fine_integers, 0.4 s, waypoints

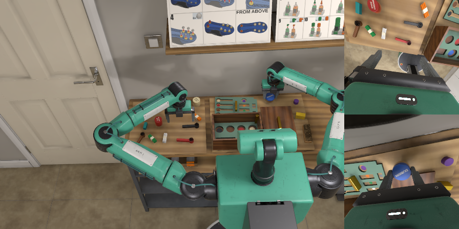R 722 -176 71, 1 1 -100, -2 -100 -1, 51. L 488 308 217, 0 0 -100, 0 -100 0, 110. Base. Camera -534 214 1637, 59 8 -80, 1 -100 -9
72182,-17632,7082,-31320,298,-150,5076,48825,30820,21734,31402,5,-42,11000,0,0,0

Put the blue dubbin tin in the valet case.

60555,-10186,15467,-31372,289,-38,4000,48809,30830,21745,31406,6,-25,11000,-2,4,1
